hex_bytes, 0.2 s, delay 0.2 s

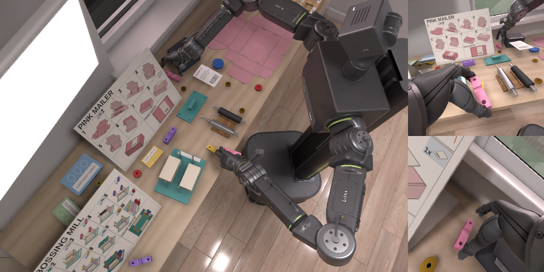R -123 1115 792, -7 99 -13, -87 0 49, 81, tips 13 -11 103, 20 89 104, 6 90 105, -9 34 55, -18 33 50. L 127 1047 364, 18 85 49, 94 0 -35, 71, tips 12 2 105, 20 -82 105, 5 -82 105, -9 -35 47, -18 -35 43. Base. Camera 1178, 2 92 38, 100 -2 0

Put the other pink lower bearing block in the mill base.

7E98018BD8008008000008008008008008008008008008008008008008008008008008008008008008004DB812804802800800800800800800800800800800800800800800800
